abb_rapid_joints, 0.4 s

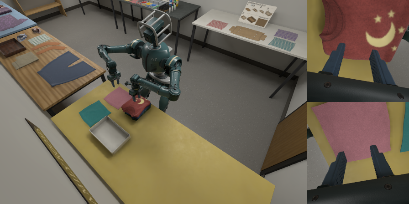R joints 95 43 -86 114 93 -94 -18, 417 -147 187, 7 0 -100, 100 -2 7, 43. L joints 93 37 -84 113 91 -96 -14, 415 116 184, 7 0 -100, -100 0 -7, 44. Torso joints 365. Base. Camera 912 740 1125, -46 -41 -78, -65 76 -2
T_ROB_R: MoveAbsJ [95.5,42.8,-86.1,114.2,92.8,-93.9,-17.5], vmax, fine, tool0;
T_ROB_R: g_MoveTo 42.8;
T_ROB_L: MoveAbsJ [92.8,36.9,-83.5,112.6,91.1,-95.9,-14.4], vmax, fine, tool0;
T_ROB_L: g_MoveTo 44.5;
Set_torso [364.8];
Set_base [0.0,0.0,0.0];

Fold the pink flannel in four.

T_ROB_R: MoveAbsJ [95.5,42.8,-86.1,114.3,92.8,-93.9,-17.4], vmax, fine, tool0;
T_ROB_L: MoveAbsJ [92.8,36.9,-83.5,112.7,91.1,-95.9,-14.3], vmax, fine, tool0;
Set_base [30.9,-64.5,0.0];
